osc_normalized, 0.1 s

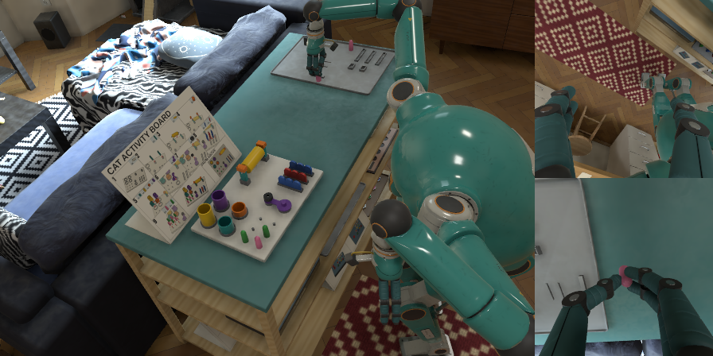R 359 -565 926, 0 0 -100, 48 88 0, 4, tips 0 -11 144, 12 9 146, -12 11 146. L 241 378 1007, 0 0 -100, 0 -100 0, 126, tips 0 75 145, 12 -74 147, -12 -74 147. Base. Camera 342 900 1923, 13 -68 -72, -99 -4 -14

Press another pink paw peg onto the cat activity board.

[0.063, 0.147, 0.000, 0.000, 0.000, 0.000, 1.00, 0.000, 0.000, 0.000, 0.000, 0.000, 0.000, 0.000, 0.000, 0.000, 0.000, 0.000, 0.000, 0.000, 0.000, 0.000, -1.00, 0.000, 0.000, 0.000, 0.000, 0.000, 0.000, 0.000, 0.000, 0.000, 0.000, 0.000, 0.000]
